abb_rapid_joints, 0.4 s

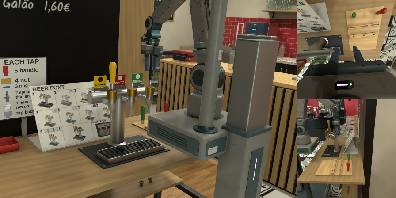R joints -5 9 -11 117 3 55 -6, 459 -32 349, -1 1 -100, -2 -100 -1, 42. Torso joints 567. Base. Camera -740 994 581, 74 -63 -24, -64 -77 6
MoveAbsJ [-5.1,9.2,-11.1,116.8,3.0,54.8,-6.4], vmax, fine, tool0;
g_MoveTo 42.3;
Set_torso [567.5];
Set_base [0.0,0.0,0.0];

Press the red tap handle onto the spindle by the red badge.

MoveAbsJ [3.5,19.9,-13.3,111.1,6.4,50.0,-19.0], vmax, fine, tool0;
